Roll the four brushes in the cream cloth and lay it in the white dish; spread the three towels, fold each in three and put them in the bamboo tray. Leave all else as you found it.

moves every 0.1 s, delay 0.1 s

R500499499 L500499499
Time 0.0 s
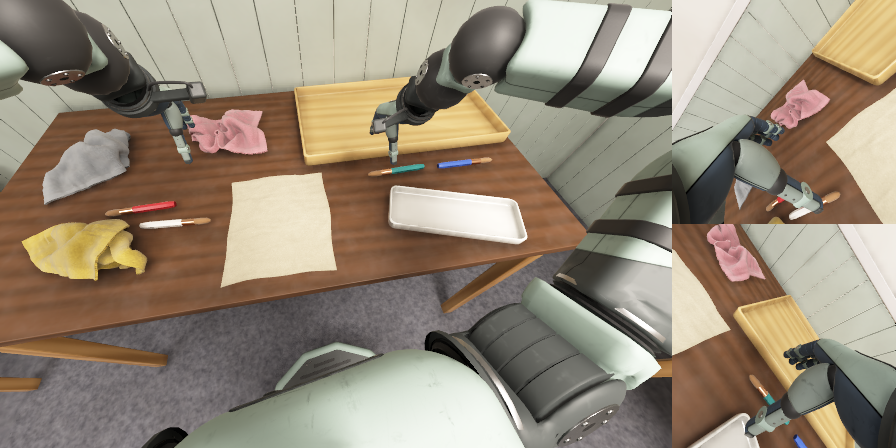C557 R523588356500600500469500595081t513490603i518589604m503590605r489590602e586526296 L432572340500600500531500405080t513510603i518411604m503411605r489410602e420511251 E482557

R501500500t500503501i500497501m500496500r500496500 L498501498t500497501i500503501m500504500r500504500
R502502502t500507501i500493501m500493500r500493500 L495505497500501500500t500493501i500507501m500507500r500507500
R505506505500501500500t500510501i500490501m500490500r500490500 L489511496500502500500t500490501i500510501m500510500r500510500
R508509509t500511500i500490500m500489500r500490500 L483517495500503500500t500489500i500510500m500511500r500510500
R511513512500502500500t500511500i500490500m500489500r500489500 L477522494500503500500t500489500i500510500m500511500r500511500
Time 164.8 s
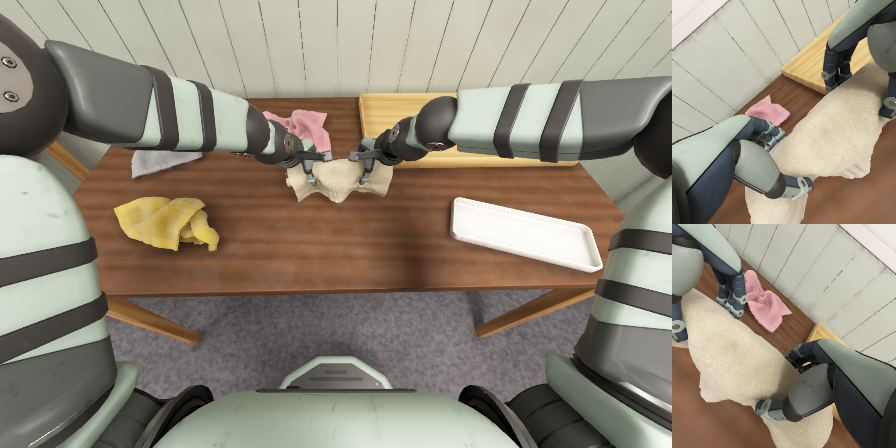C555 R514605361476597503490495599050t513508605i518571605m503571605r489569603e573528292 L485603359524597505499506400050t513493604i518430605m503431605r490433602e446516283 E500555

R508497492 L508497492
R503499496 L503498496
hold
hold
hold
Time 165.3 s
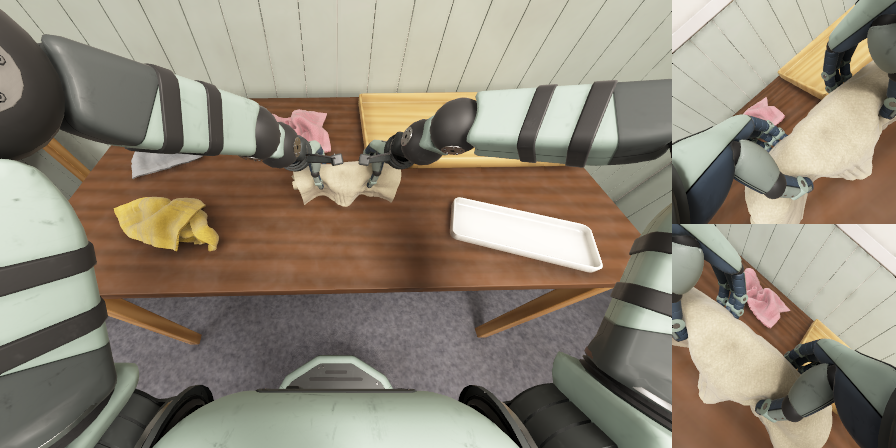C555 R517604358476597503490495599050t513508605i518571605m503571605r489569603e577527288 L488603357524597505499505400050t513493604i518430605m503431605r490433602e448514281 E500555

hold
hold
R499499499
hold
hold
hold
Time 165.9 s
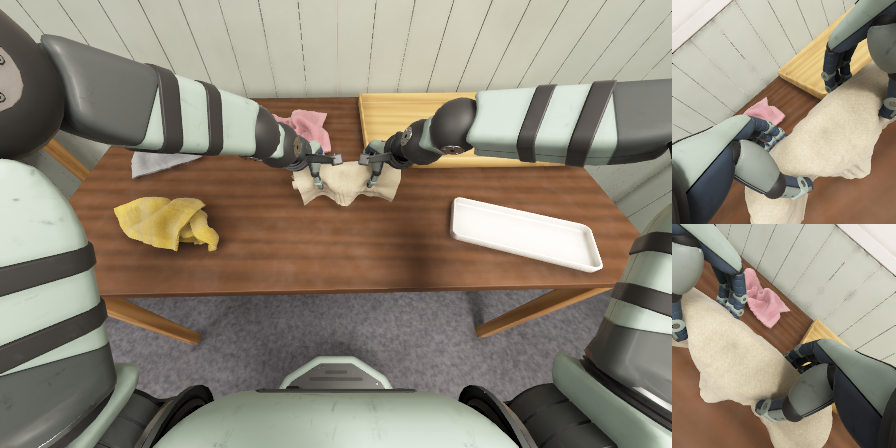C555 R517604358476597503490495599050t513508605i518571605m503571605r489569603e577527288 L488603357524597505499505400050t513493604i518430605m503431605r490433602e448514281 E500555

hold
B500494495
B500483487
B501470478
B501459469
R505499499 B500449462
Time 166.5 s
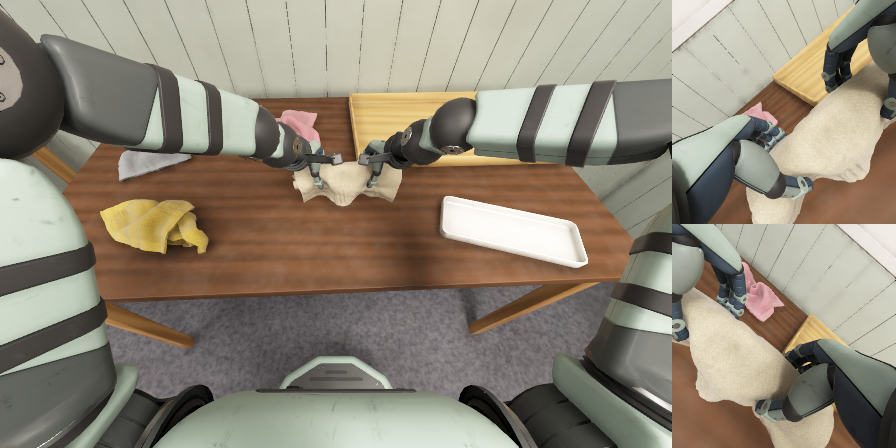C555 R518604358476597503490495599050t513508605i518571605m503571605r489569603e579527289 L489603357524597505499505400050t513493604i518430605m503431605r490433602e450514281 E500555

B499443457
B499439454
B499437452
B499438452
B500443456
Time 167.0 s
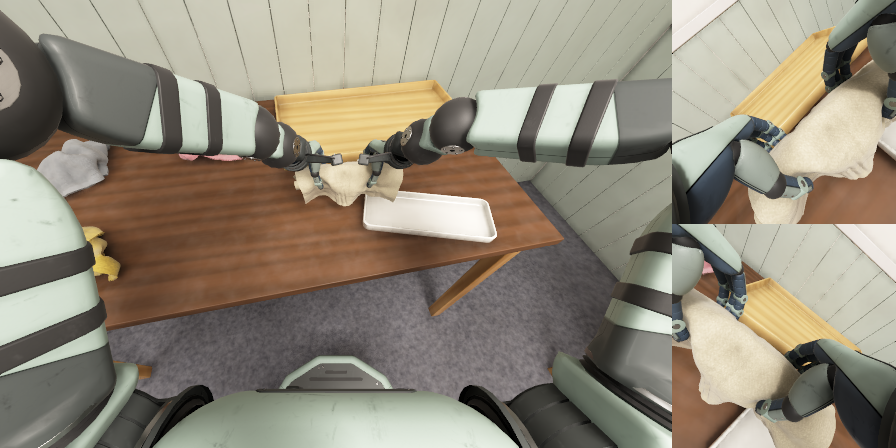C555 R517604358476597503490495599050t513508605i518571605m503571605r489569603e577527288 L488602356524597505499505400050t513493604i518430605m503431605r490433602e449514280 E500555

B500449461
B500456467
B500467474
B500479484
B500491493
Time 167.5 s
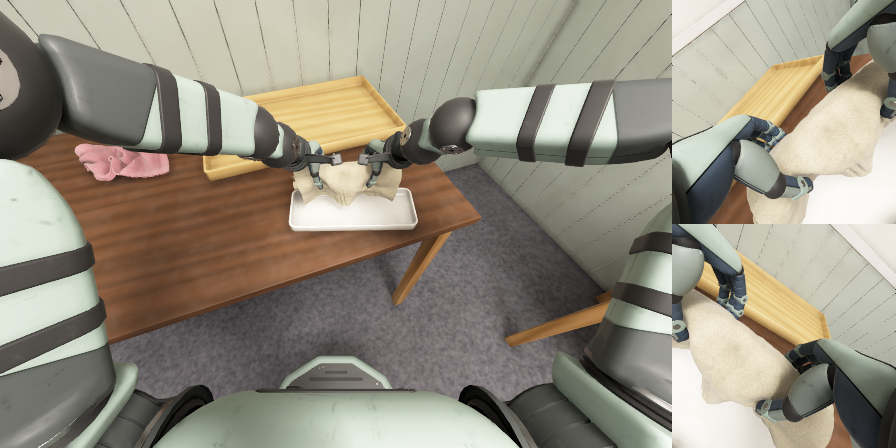C555 R516604358475597503490495599050t512508605i518571605m503571605r489569603e575527288 L488602356523597505499505400050t513493604i518430605m503431605r490433602e446514280 E500555

hold
hold
hold
hold
hold
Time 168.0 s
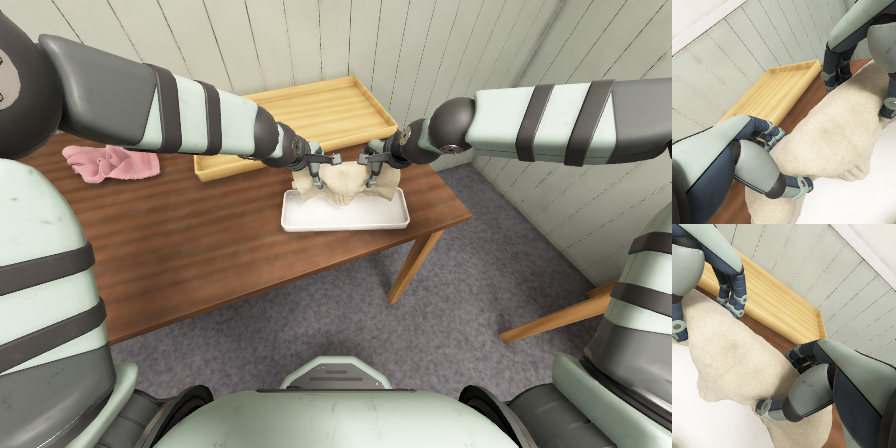C555 R517604358476597503490495599050t512508605i518571605m503571605r489569603e578527288 L488603357524597505499505400050t513493604i518430605m503431605r490433602e449514281 E500555

hold
hold
hold
hold
R500499499
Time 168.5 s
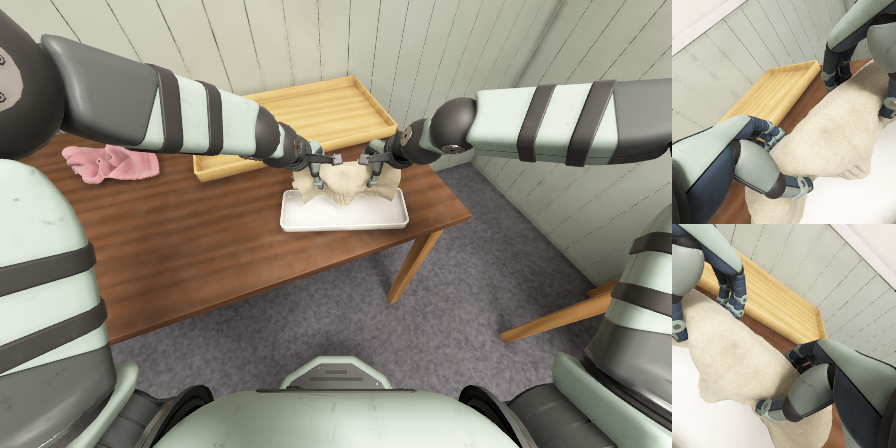C555 R517604358476597503490495599050t512508605i518571605m503571605r489569603e577527288 L488603357524597505499505400050t513493604i518430605m503431605r490433602e448514281 E500555

L500499500
R500500501 L500500501
R499501504 L499501503
R499502506 L499501506
R499502508 L499502509
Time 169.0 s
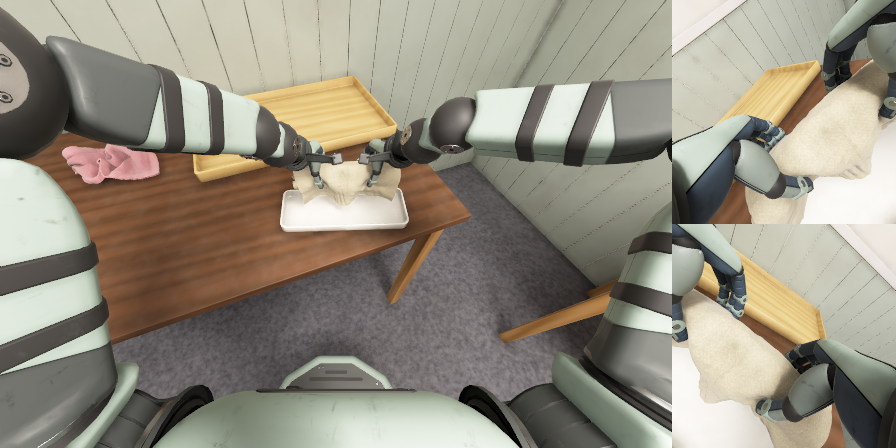C555 R517604359476597503490495599050t512508605i518571605m503571605r489569603e577527289 L488603358524597505499505400050t513493604i518430605m503431605r490433602e448515281 E500555

R499503508 L499504509
R499504508500501500500 L499504508500501500500
R499505506 L499504506
R499505504 L499505504
R499505502 L499506502
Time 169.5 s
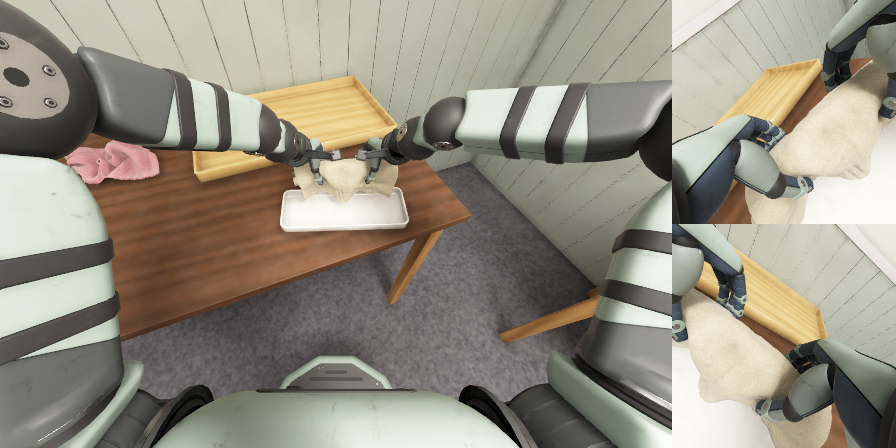C555 R516606363476597502491495599050t512508605i518571605m503571605r489569603e574529291 L488605362524597505498505400050t513493604i518430605m503431605r490433602e448518285 E500555

R500506500 L500506500
R500507498 L500506499
R500507497 L500507497
R499508495 L500508495
R499508494 L500509494
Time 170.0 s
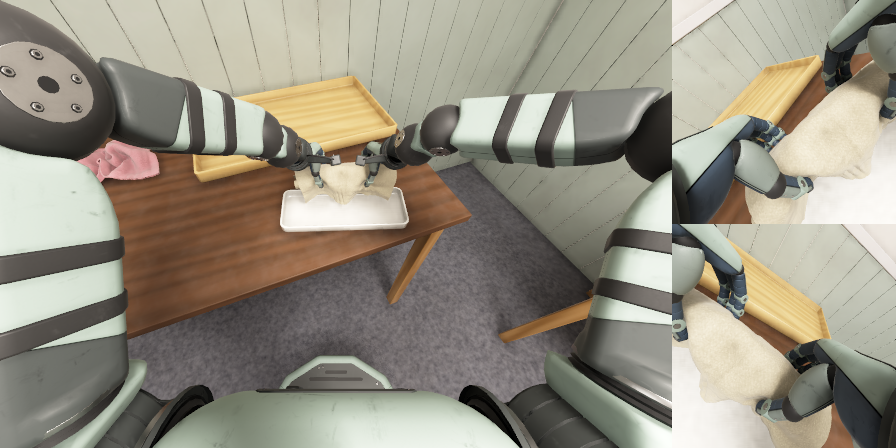C555 R516610364476597503491495599050t512508605i518571605m503571605r489569603e574531293 L488609363524597505498505400050t513493604i518430605m503431605r490433602e449520287 E500555

R500508494 L500508494
R500507494 L500507494
R500507494 L500507493
R500506493 L500506493
R500506493 L500506493
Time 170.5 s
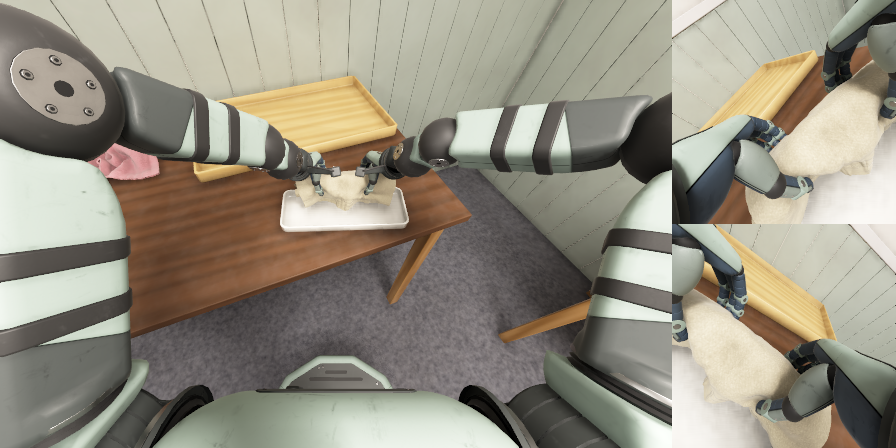C555 R516615361476597503491495599050t512508605i518571605m503571605r489569603e575533294 L488613360524597505498505400050t513493604i518430605m503431605r490433602e449521288 E500555

R500506492 L500506492
R499506492 L500506492
R500505492 L500505492
R500505492 L500506492
R500505492 L500505492
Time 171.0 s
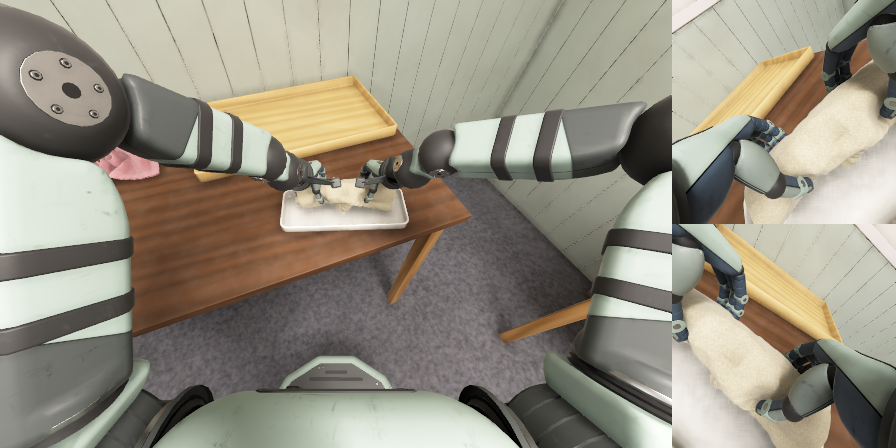C555 R517618357476597503491495599050t512508605i518571605m503571605r489569603e576533294 L488617357524597505498505400050t513493604i518430605m503431605r490433602e450521288 E500555

R499506492 L499505492
R499506492 L499505492
R500505492 L500506492
R500505492 L500506491
R500505492 L500505491
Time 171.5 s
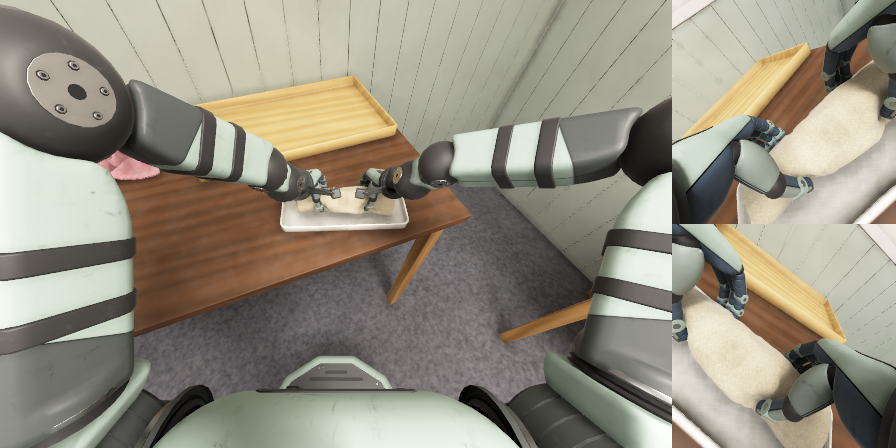C555 R517621354476597503491495599050t512508605i518571605m503571605r489569603e576534294 L488620353524597505498505400050t513493604i518430605m503431605r490433602e450521289 E500555

R500505492 L500505492
R500504493 L500504493
R500503495 L500503495
R500502496 L500502496
hold
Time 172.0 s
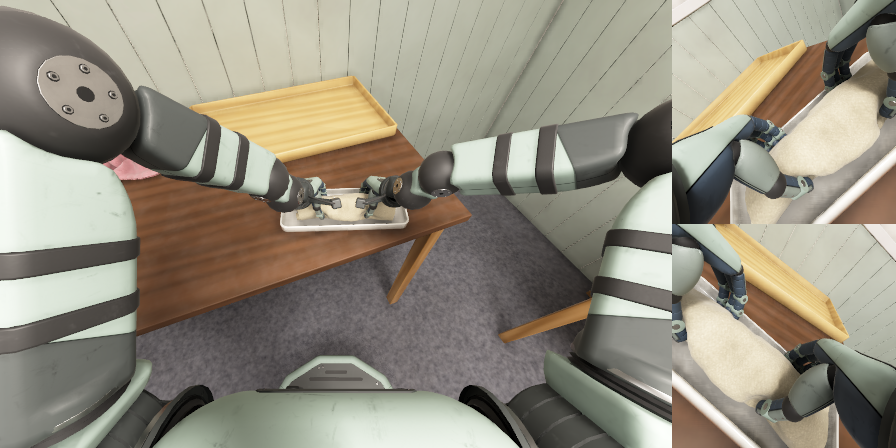C555 R517624351476597503491495599050t512508605i518571605m503571605r489569603e577535294 L488623350524597505498505400050t513493604i518430605m503431605r490433602e451522289 E500555

R499500498
hold
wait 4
R500500499 L500500499
R500502499 L500502498
R500503499 L500504498
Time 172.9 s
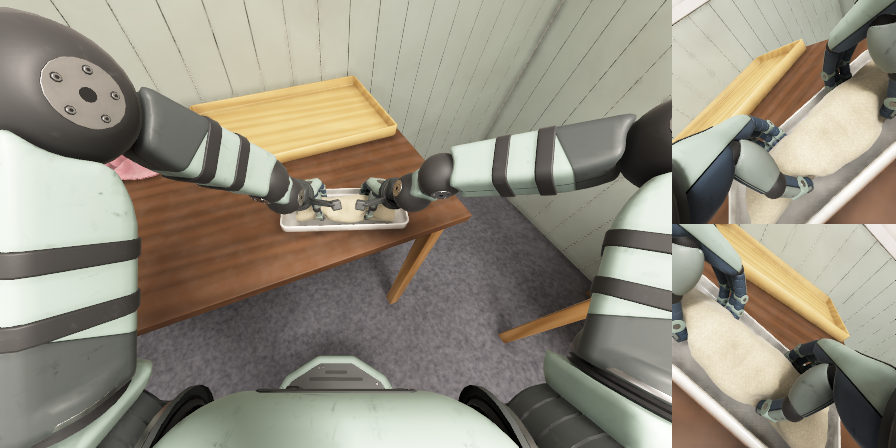C555 R517625350476597503491495599050t512508605i518571605m503571605r489569603e577535294 L488624349524597505498505400050t513493604i518430605m503431605r490433602e451522289 E500555

R499504499 L499504499
R499504499 L499504499
R499504499 L499504498
R500499499 L500498499
hold
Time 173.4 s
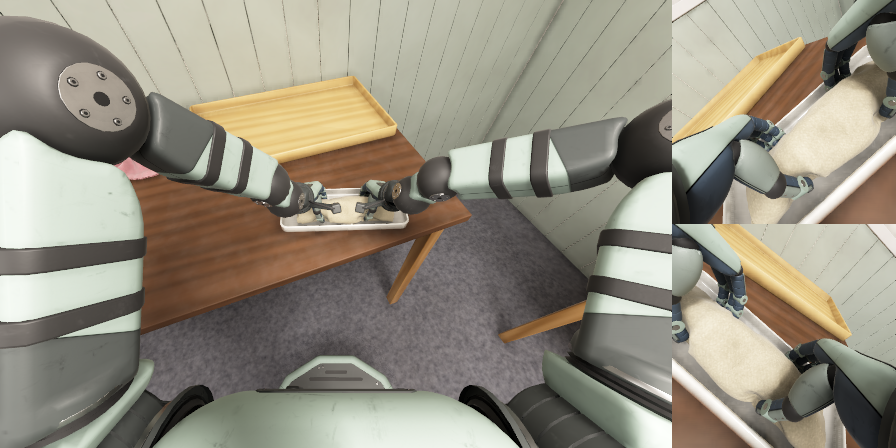C555 R517627350475597503491495599050t512508605i518571605m503571605r489569603e577536295 L488626349524597505498505400050t513493604i518430605m503431605r490433602e451523290 E500555

hold
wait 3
Lt500487499
Rt501509499i500496500m500499499r500499500 Lt500491500i500505500m500500499r500499500
Rt501500500i500502500m500503500r500505500 Lt500499500i500498500m500495500r500493500
Rt500494500i500505500m500506500r500508500 Lt500505500i500493500m500492500r500490500
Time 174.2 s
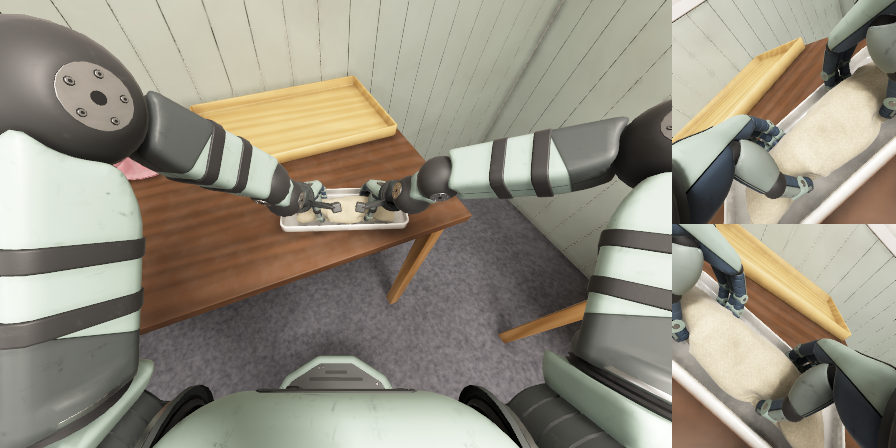C555 R517626350476597503491495599051t512508605i518572605m503571605r489569603e577536295 L488625349524597505498505400050t513493604i518430605m503430605r490432603e451523290 E500555

Rt500492500i500505500m501506500r500508499 Lt500506500i500493500r500491500
Ri500504500 Lt500506500
Rt500497500r500502500 Lt500502500i500499500
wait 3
R499498500 L499499500
R499498501
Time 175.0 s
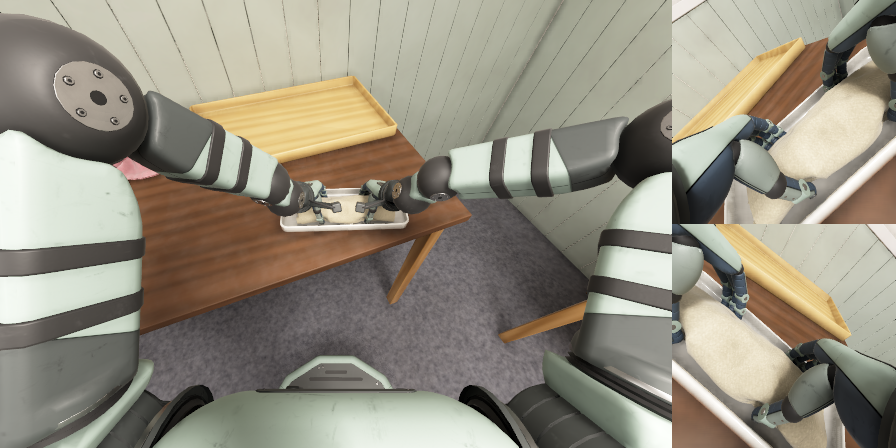C555 R517626350476597503491495599064t512501605i518578605m504578605r489578602e577536295 L488625349524597505498505400063t513499605i518423605m503423605r489422603e451523290 E500555

L500499501
R500499500
L500499500
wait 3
L499499499
hold
hold
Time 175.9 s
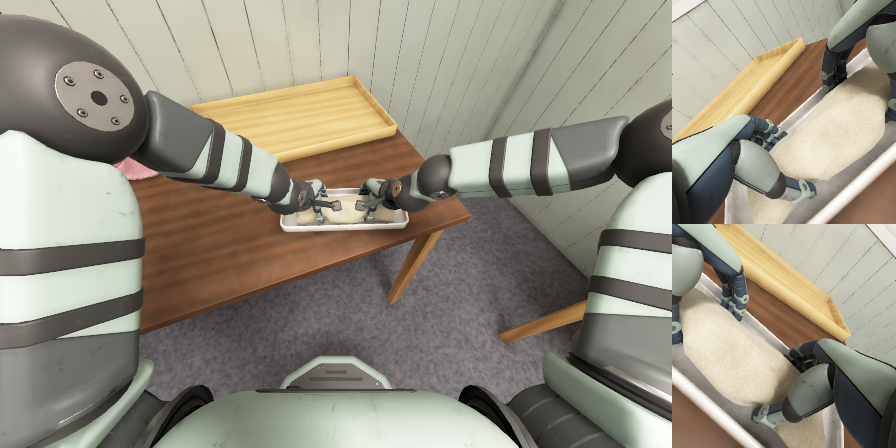C555 R517626351476597503491495599064t512501605i518578605m504578605r489578602e577536295 L488625350524597505498505400063t513499605i518423605m503423605r489422603e451523290 E500555

L499499499
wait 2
R499497499 L499497499
R499494499 L499494499
R500489499 L500488499
R500485499 L500482499
R501481499 L498478499
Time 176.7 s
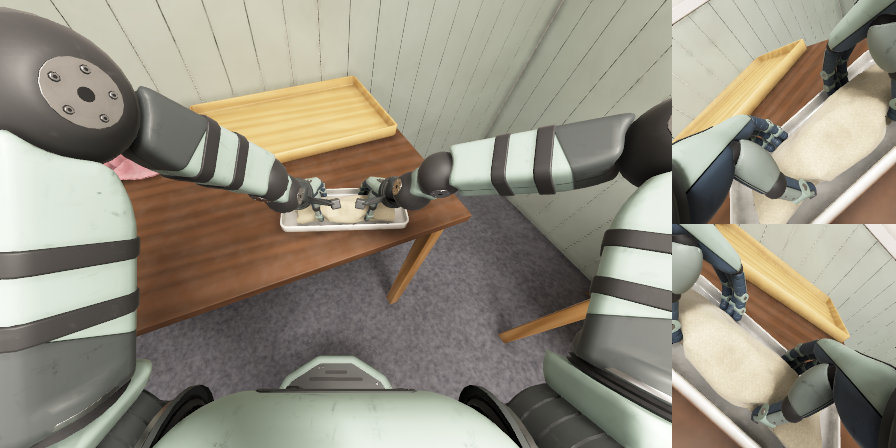C555 R517624351476597503491495599064t512501605i518578605m504578605r489578602e577534294 L488622350524597505498505400063t513499605i518423605m503423605r489422603e451521288 E500555

R502478499 L497475499
R503478499 L495477499500500501500
R503480499500501498500 L494480499500500502500
R505482499500501497500 L491482499499500504500
R506483500499502495500 L489483499499500505500
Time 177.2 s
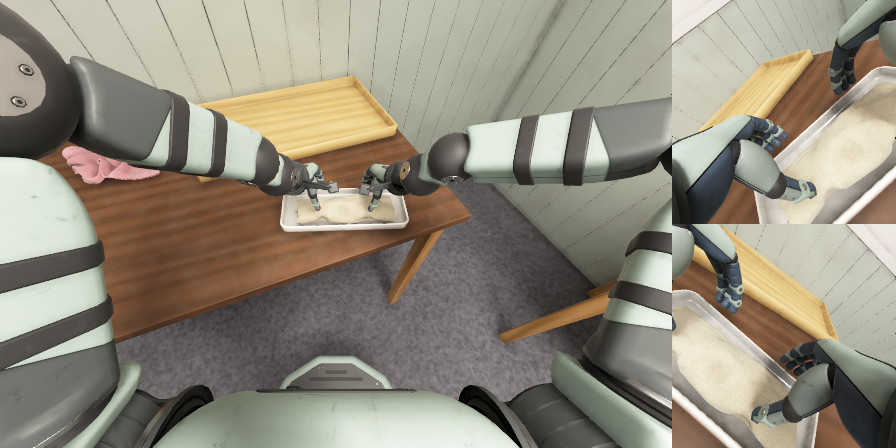C555 R518614351476597503491495600064t512501605i518578605m504578605r489578602e578529289 L486611350522597505498505400063t513499605i518423605m503423605r489422603e448515282 E500555

R509484499499502495500 L486484499499499505500
R511484499499502495500 L484485499499499505500
R514486499499502494500 L482486499499500505500
R516487500499502494500 L479486499499500505500
R517487500500502494500 L476488499499499505500
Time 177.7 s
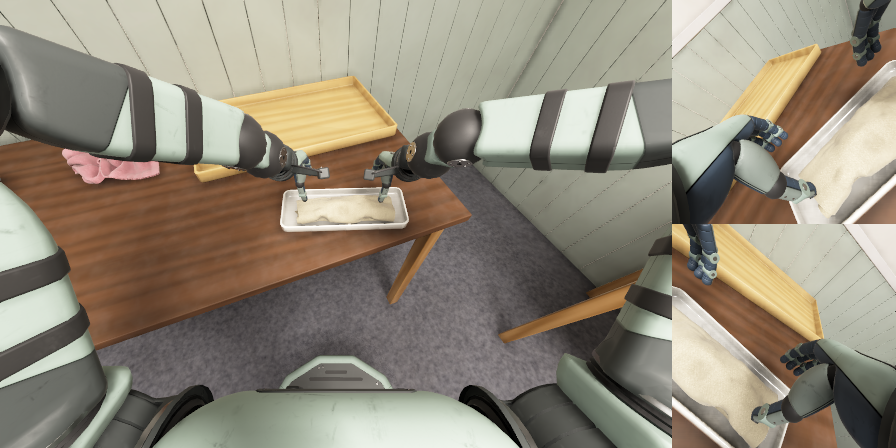C555 R524606351485599502495497600064t512501605i518578605m504578605r489578602e577523285 L479603350513599503499503400063t513499605i518423605m503423605r489422603e447510276 E500555

R519488500500503495500 L474490498499499505500
R521489500499503495500 L472491498499500505500
R522490500499502494500 L471492499499500505500
R521493500499501495500 L472494499500500504500
R520495500499502496500 L474496499500499504500
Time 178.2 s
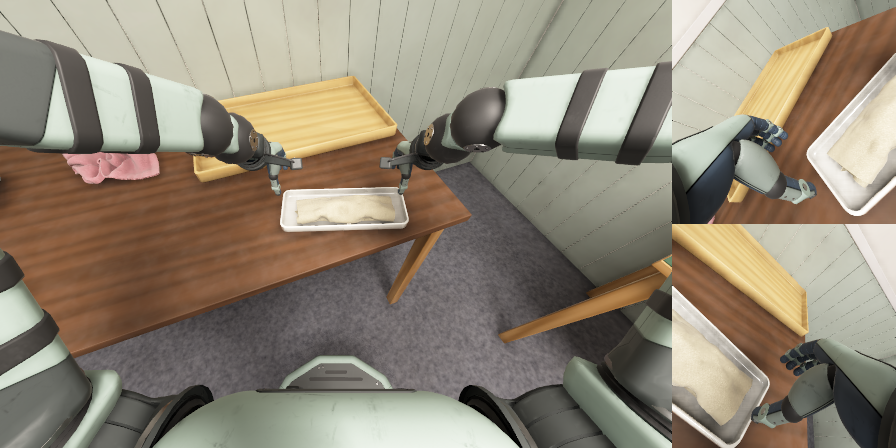C555 R535600352495600501499499600064t512501605i518578605m504578605r489578602e578519280 L465598349505600501499501400063t513499605i518423605m503423605r489422603e442508271 E500555

R515497499500501497500e505502498 L481498499
R510497499500501498500e504502500 L488499499499500502500
hold
R501499499500500499500 L498499499
hold
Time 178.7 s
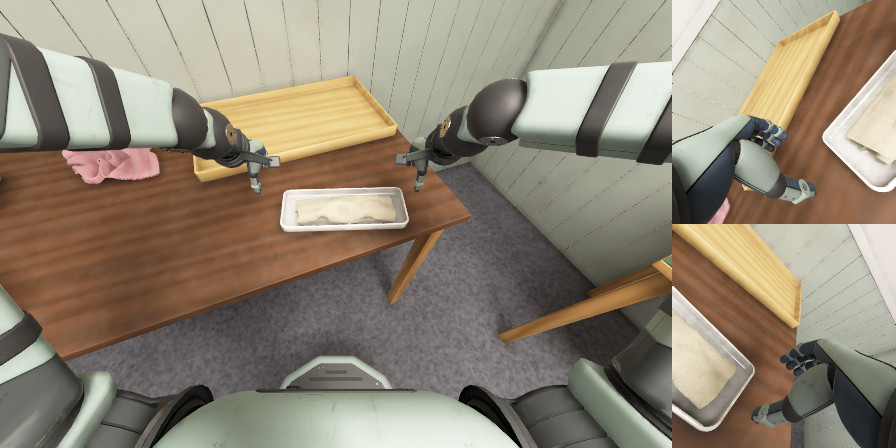C555 R542598352500600500501500600064t512501605i518578605m504578605r489578602e580519278 L456597349500600500500500400063t513499605i518423605m503423605r489422603e439507269 E500555

hold
B500501501
B502507507
B506518518
B510531531
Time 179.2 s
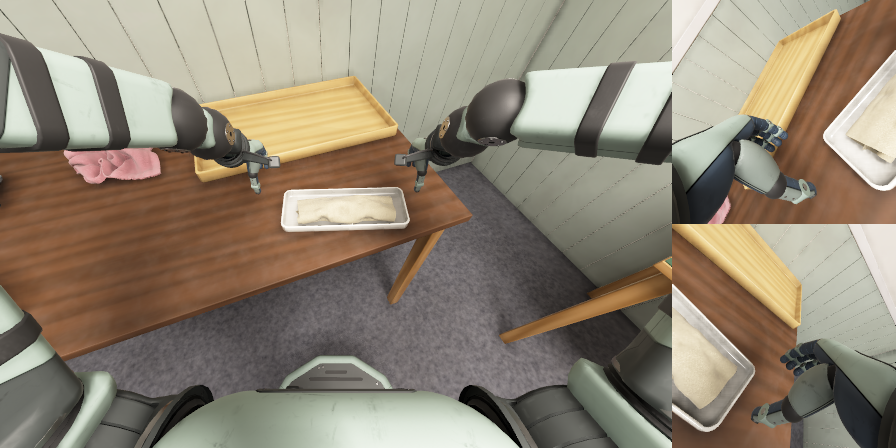C555 R541599352500600500500500600064t512501605i518578605m504578605r489578602e579519278 L455597349500600500500500400063t513499605i518423605m503423605r489422603e438507270 E500555

B514544543
R493499501 B516553552
B517560558
B517562560
L501498497501500500500 B517560558
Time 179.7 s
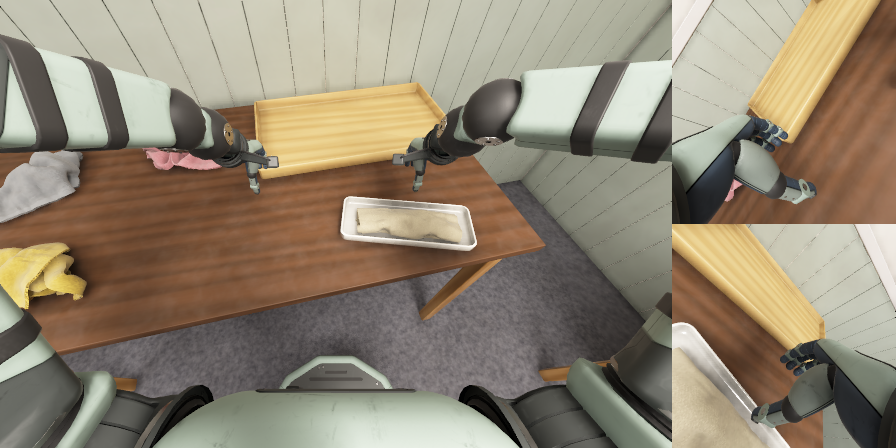C555 R541599352501600500500500600064t512501605i518578605m504578605r489578602e575519280 L455598349500600500500500400063t513499605i518423605m503423605r489422603e434507268 E500555

B516555555
L502499498 B514548548
B511538539
B508526526
B504513513
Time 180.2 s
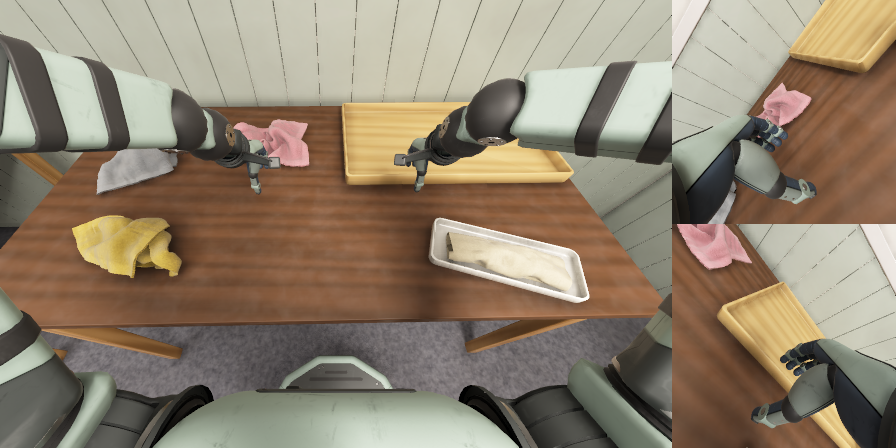C555 R542598351501600500500500600064t512501605i518578605m504578605r489578602e582519277 L456598349501600500500500400063t513499605i518423605m503423605r489422603e440507268 E500555

hold
hold
hold
hold
hold
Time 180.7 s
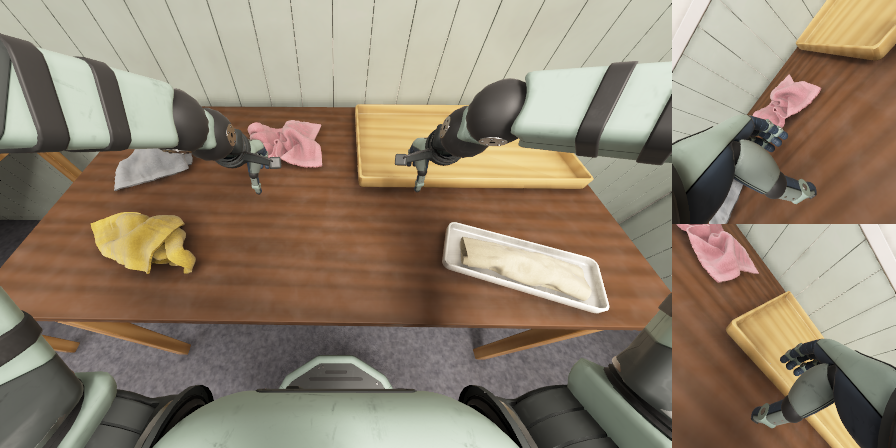C555 R541599352500600500500500600064t512501605i518578605m504578605r489578602e579519278 L456597349500600500500500400063t513499605i518423605m503423605r489422603e438507269 E500555

hold
hold
hold
R501500499500499500500t500502500i500497500m500497500r500498500 L503499503t500498500i500502500m500503500r500501500
R501500499500498500500t500505500i500494500m500494500r500495500 L506500508501499500500t500494500i500505500m500506500r500505500
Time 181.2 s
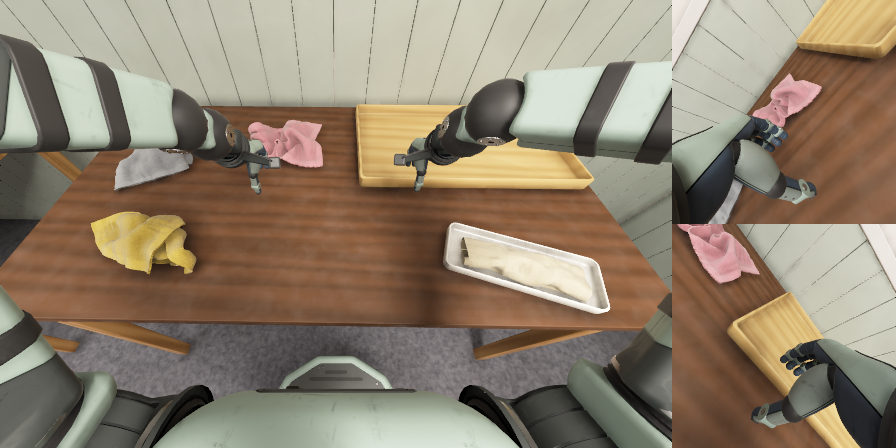C555 R542599352501600500500500600064t512501605i518578605m504578605r489578602e580519278 L456597349500600500500500400063t513499605i518423605m503423605r489422603e439507269 E500555

R503500499500496500500t500508500i500491500m500491500r500492500 L511501517501497500500t500491500i500508500m500509500r500508500
R505500498500494500500t500510500i500490500m500490500r500490500 L517502524501496500500t500489500i500510500m500510500r500510500
R507501497500492500500t500509500i500495500m499495500r500495500 L521502530502495501500t500496500i500505500m500505500r500504500
R508501497500491500500t500503500i500496500m499495500r500495500 L522504533503494501500t500496500i500505500m500504500r500505500
R508500497500491500500t500503500 L521505534503494500500t500501500i500501500m500501500
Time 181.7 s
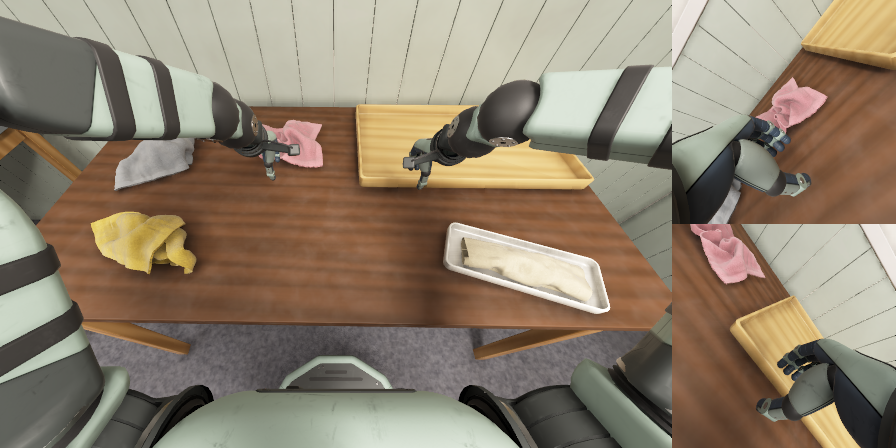C555 R544599351501600500492500600043t513511605i518567605m504567605r489568602e584520277 L463598359500600502505502400042t513488605i518433605m503434605r490432603e446511277 E500555

R507500497500491500500i500498500m500499500 L520506533502494500500t500496500i500503500m500502500
R506501497500491500500t500507499i500495500m500498500 L518507532502494500500t500499500i500501500
R507501498501490501500t500501500i500499500m501500500 L517509531503494500500i500501500
R507500498501490500500 L515510530503495500500t500499500
R507500497500491500500 L514511529503494501500
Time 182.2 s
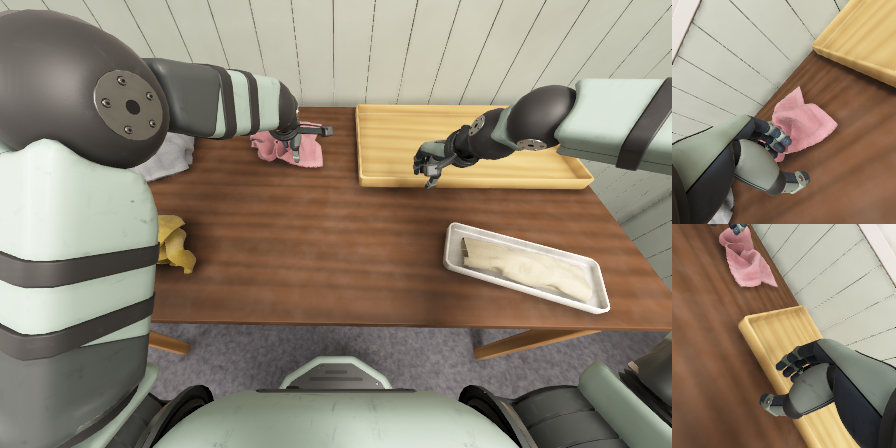C555 R547600350500600500475500597034t513516604i518562605m503564605r489565602e591523274 L473602378499600506517506402038t513487605i518436606m503436605r490435603e458523289 E500555

R506500497500491500500t500499500 L512514528502494500500
R507501497500491500500 L511517527501495500500
R506500497500492500500m499500500 L508520524500495500500
R505500498500493500500 L507521519500496500500
R503500498500495500500 L504517512500497500500
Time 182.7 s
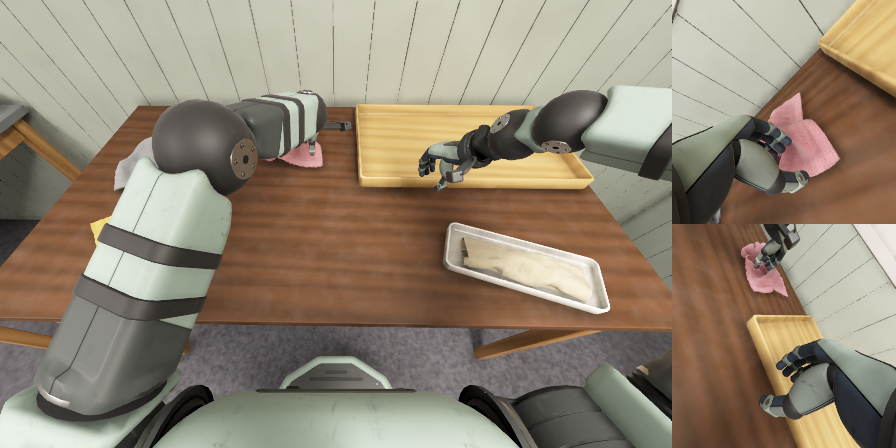C555 R551600349500600500459499591037t512514605i518564605m504564605r489565602e597526271 L479610393497600507526507404037t513486605i518436606m503436605r490435603e467542299 E500555

R502500498500497500500 L501510507500498500500
L500504502
hold
hold
L498498499
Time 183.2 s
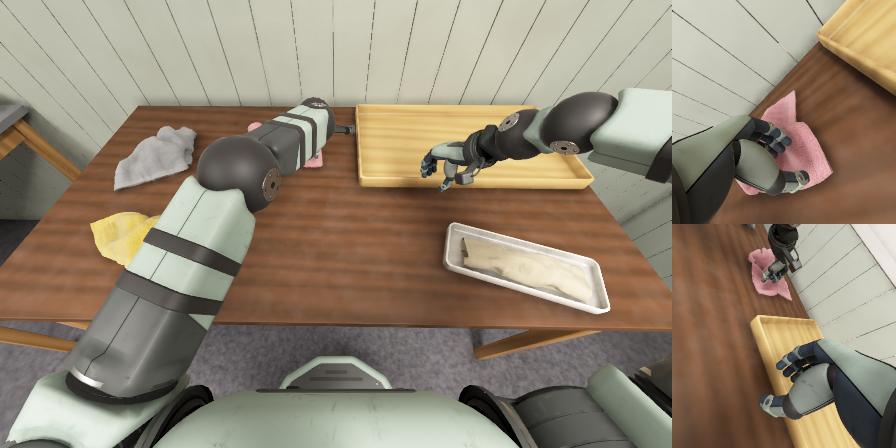C555 R553601349499600501454499589037t512514605i518564605m503564605r489565602e598527270 L481616397497600507530507405037t513486605i518436606m503436605r490435603e469552302 E500555

hold
hold
L499502498
L499505498
L499511497
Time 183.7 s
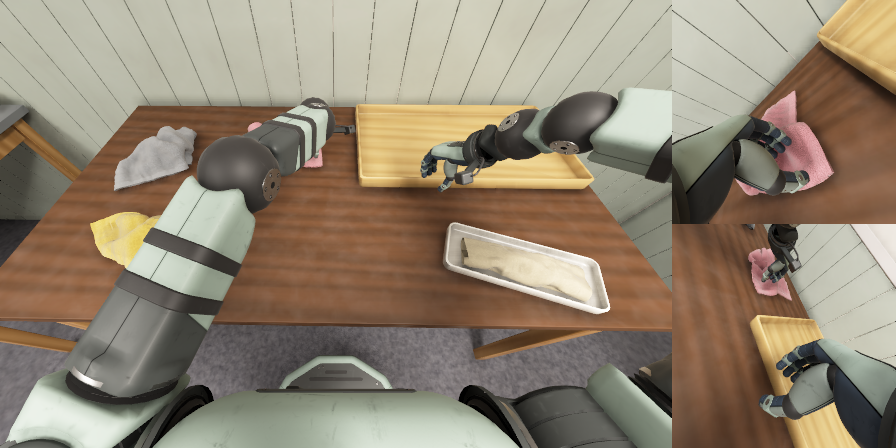C555 R553601349499600500455499589037t512514605i518564605m503564605r489565602e598527270 L480616397497600507530507405037t513486605i518436606m503436605r490435603e469552302 E500555

L499516497
L498518497
L498517497
L498513497
L499508497
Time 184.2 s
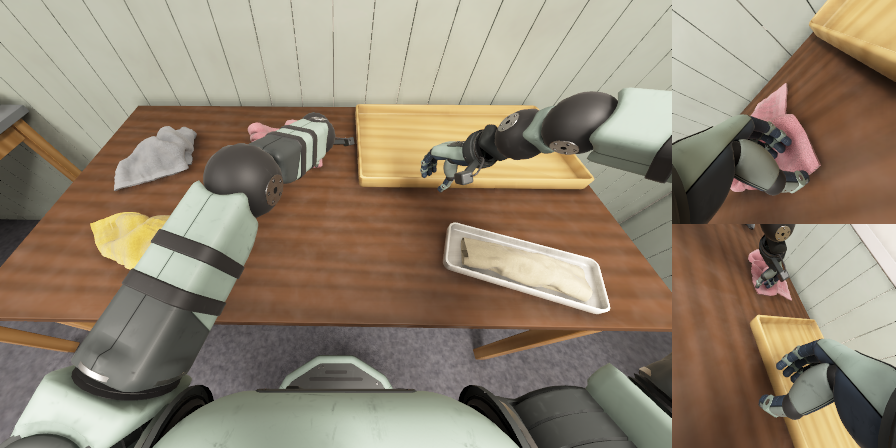C555 R553601349499600500455499589037t512514605i518564605m503564605r489565602e598527270 L480625396497600507529507405037t513486605i518436606m503436605r490435603e469556303 E500555

L499503498
hold
hold
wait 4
L498498498
hold
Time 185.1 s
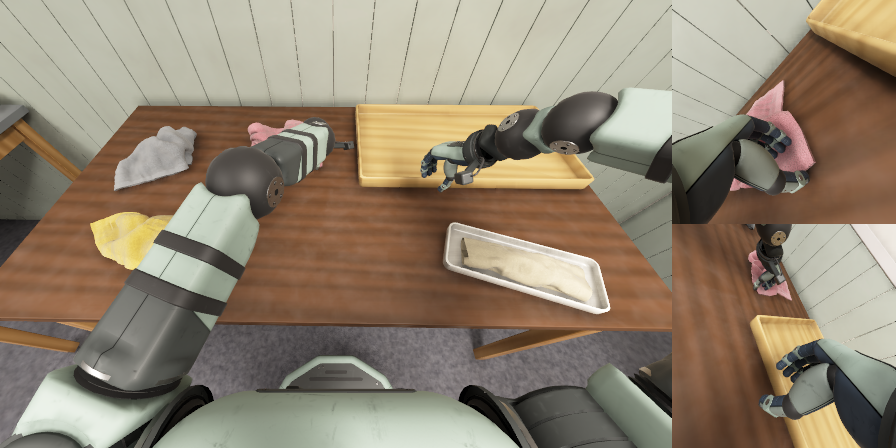C555 R553601349499600500455499589037t512514605i518564605m503564605r489565602e598527270 L480626396497600507529507405037t513486605i518436606m503436605r490435603e469557304 E500555

L499499498
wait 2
L499500498
L499501498
L499502499
L498502499
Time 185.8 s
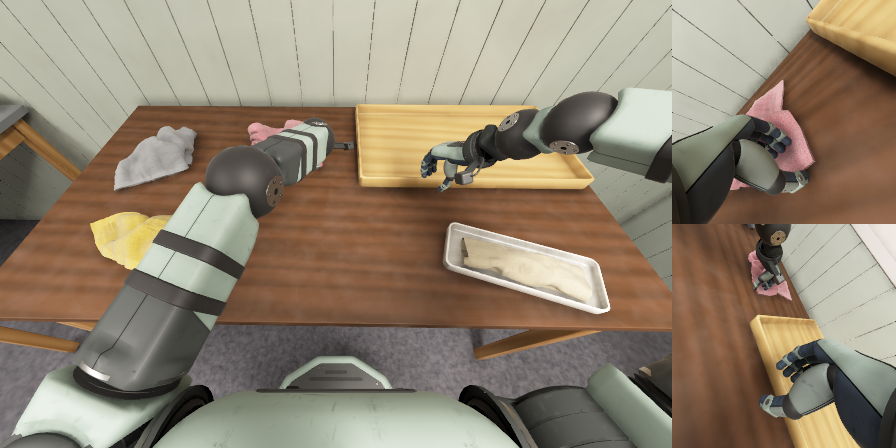C555 R553601349499600500455499589037t512514605i518564605m503564605r489565602e598527270 L480626396497600507529507405037t513486605i518436606m503436605r490435603e469557303 E500555

L498502499
L498503498
hold
hold
L499503499t499500500
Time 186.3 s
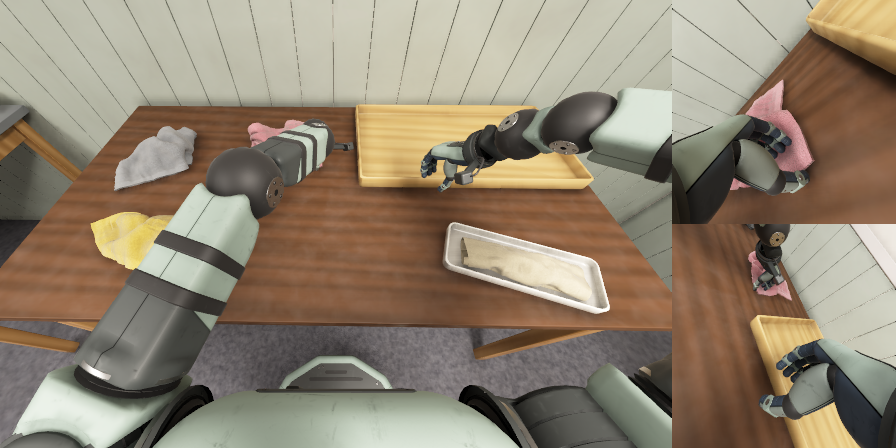C555 R553601349499600501455499589037t512514605i518564605m503564605r489565602e598527271 L480627396497600507529507405037t513486605i518436606m503436605r490435603e469557304 E500555

hold
Lt499499500
hold
Lt500498500i500502500m500501500r500502500
L498503499t500495500i500505500m500505500r500506500
L498503500i500506500
L497504501i500506500m500505500r500506499
L498503502t500495500i500506500m500505500r500506499
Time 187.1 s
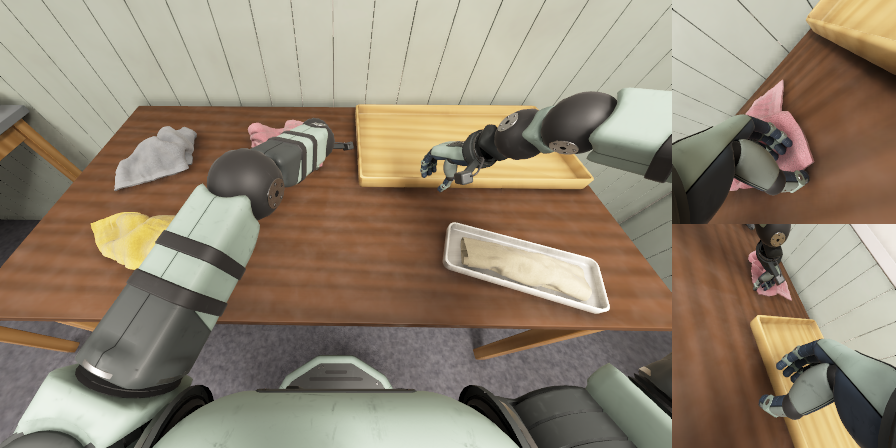C555 R553601349499600501455499589037t512514605i518564605m503564605r489565602e598527271 L480627397497600507530507405032t513485605i518440606m503440605r490440603e469558304 E500555

L498503502t500494500i500506500m500505500r500506500
L498503501t500494500i500506500m500505500
Lt500494499i500506499m500505500r500505500
Lt500493499i500507499m500505500r500505500
Lt500494500i500506500m500505500r500505500
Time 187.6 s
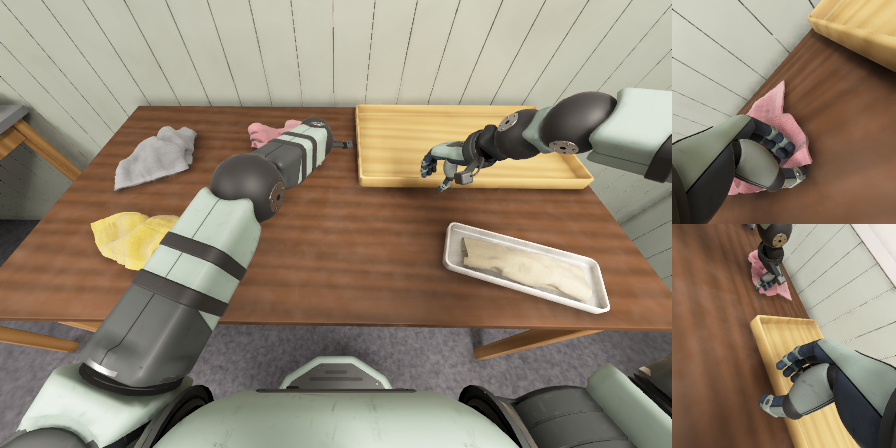C555 R553601349499600500455499589037t512514605i518564605m503564605r489565602e598527271 L480627398497600507530507405019t513480605i518448606m503447605r490447602e469560305 E500555

L499503498t500496500i500505500m500505500r500505500
Lt500496500i500506500m500505500r500505500
Lt500495500i500507499m500505500r500505500
L499504497t500495500i500507499m500505500r500506500
Lt500494500i500507498m500505500r500506500
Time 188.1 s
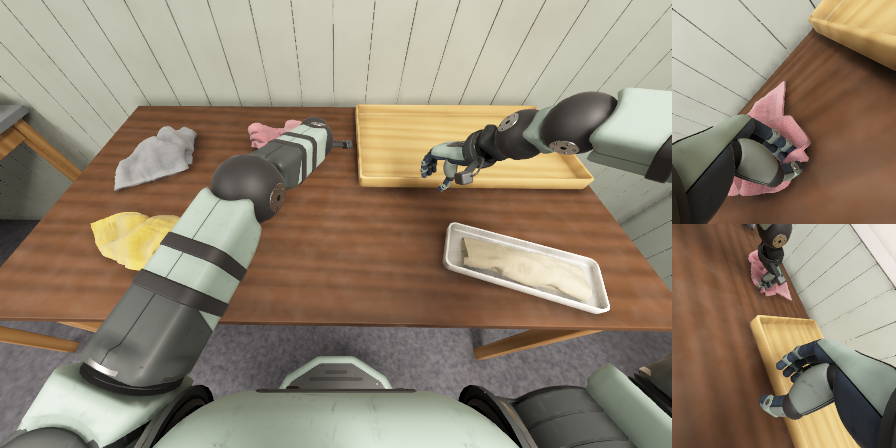C555 R553601349499600501455499589037t512514605i518564605m503564605r489565602e598527271 L479627399497600507530508405005t513473605i518454606m503454605r489455602e469560305 E500555

Lt500493499i499502499m500506499r500505500
Lt500496499i499502499m500502499
L499504497t501483494i498510496m501505497r500502499
Lt503471487i498518492m501509495
Lt505463480i497523489m501511494
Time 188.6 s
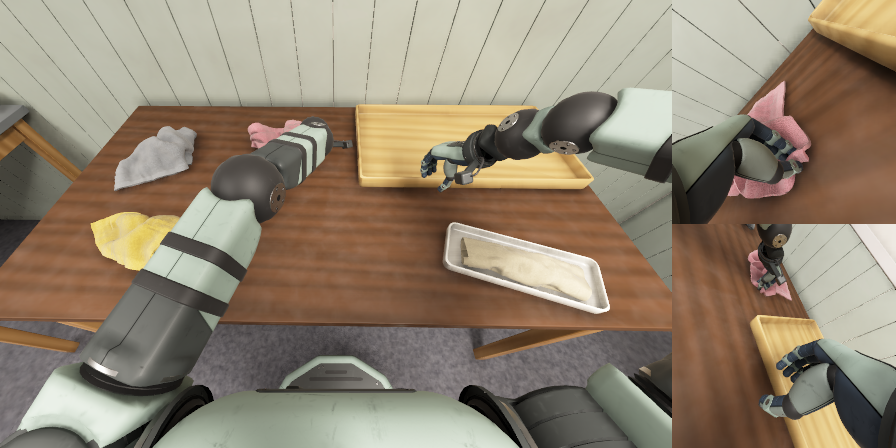C555 R553601349499600501455499589037t512514605i518564605m503564605r489565602e598527271 L479627399497600507530508405002t512471605i518456606m504457605r489461603e469561305 E500555

hold
hold
Lt506463480i497521488m502511494
L499503497i497522488
L499501496
L499497494
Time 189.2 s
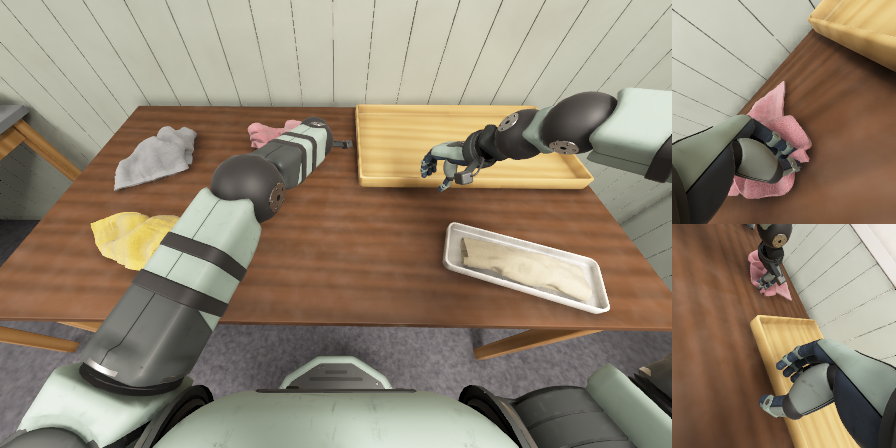C555 R553601349499600501455499589037t512514605i518564605m503564605r489565602e598527271 L479627398497600507529508405000t512470605i518457606m502458605r489461602e469560305 E500555

L498491491
L498485487500501499500
L496485482500504499500
L495488477499507500500
L494491474499508500500
